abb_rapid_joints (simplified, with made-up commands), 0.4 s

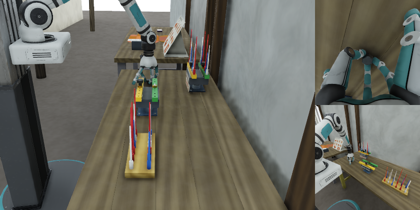R joints -24 54 92 0 33 62, 577 228 25, 0 -1 -100, 79 -61 0, 25, tips 0 -20 147, 108 -35 133, 11 16 148, -12 17 147, -108 -35 133. Torso joints 714. Base. Camera 361 -1269 561, 16 89 -42, 98 -17 2
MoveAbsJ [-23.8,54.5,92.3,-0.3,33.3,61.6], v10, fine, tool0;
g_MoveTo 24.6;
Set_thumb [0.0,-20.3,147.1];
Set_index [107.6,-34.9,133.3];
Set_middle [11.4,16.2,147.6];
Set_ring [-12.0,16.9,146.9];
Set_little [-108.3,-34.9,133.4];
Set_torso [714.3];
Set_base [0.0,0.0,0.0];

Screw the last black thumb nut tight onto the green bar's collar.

MoveAbsJ [-23.7,50.3,94.1,-0.4,35.7,56.4], v100, fine, tool0;
g_MoveTo 9.6;
Set_thumb [0.0,-14.7,144.7];
Set_index [99.2,-31.8,139.7];
Set_middle [7.5,10.6,144.8];
Set_ring [-10.0,12.9,145.0];
Set_little [-101.2,-33.2,139.0];
